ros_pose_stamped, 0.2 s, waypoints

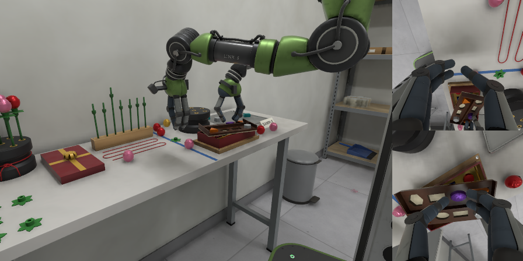R 437 -36 85, -2 -3 -100, -65 -76 3, 32, tips 0 -25 145, 12 24 147, -12 24 147. L 492 235 122, -4 2 -100, 88 -48 -4, 11, tips 0 15 145, 12 -13 146, -12 -14 147. Base. Camera 63 819 334, 50 -81 -31, -85 -52 -1
right_pose: {position: {x: 0.4368, y: -0.0362, z: 0.0846}, orientation: {x: 0.938, y: -0.345, z: -0.003, w: 0.014}}
right_gripper: {position: 0.0315}
right_thumb: {thumb_x: 0.0000, thumb_y: -0.0247, thumb_z: 0.1453}
right_index: {index_x: 0.0115, index_y: 0.0242, index_z: 0.1465}
right_middle: {middle_x: -0.0115, middle_y: 0.0236, middle_z: 0.1466}
left_pose: {position: {x: 0.4922, y: 0.2354, z: 0.1218}, orientation: {x: -0.860, y: -0.509, z: 0.011, w: 0.017}}
left_gripper: {position: 0.0113}
left_thumb: {thumb_x: 0.0000, thumb_y: 0.0147, thumb_z: 0.1453}
left_index: {index_x: 0.0115, index_y: -0.0133, index_z: 0.1461}
left_middle: {middle_x: -0.0115, middle_y: -0.0141, middle_z: 0.1469}
base: {forward: 0.0000, left: 0.0000, turn_left: 0.000}

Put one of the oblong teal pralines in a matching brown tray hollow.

right_pose: {position: {x: 0.4412, y: -0.0660, z: 0.1010}, orientation: {x: 0.935, y: -0.354, z: -0.003, w: 0.015}}
right_gripper: {position: 0.0319}
right_thumb: {thumb_x: 0.0000, thumb_y: -0.0244, thumb_z: 0.1453}
right_index: {index_x: 0.0115, index_y: 0.0242, index_z: 0.1464}
right_middle: {middle_x: -0.0115, middle_y: 0.0237, middle_z: 0.1466}
left_pose: {position: {x: 0.4917, y: 0.2353, z: 0.1219}, orientation: {x: -0.860, y: -0.509, z: 0.011, w: 0.017}}
left_gripper: {position: 0.0114}
left_thumb: {thumb_x: 0.0000, thumb_y: 0.0150, thumb_z: 0.1454}
left_index: {index_x: 0.0115, index_y: -0.0129, index_z: 0.1457}
left_middle: {middle_x: -0.0115, middle_y: -0.0139, middle_z: 0.1469}
base: {forward: 0.0000, left: -0.0001, turn_left: 0.000}
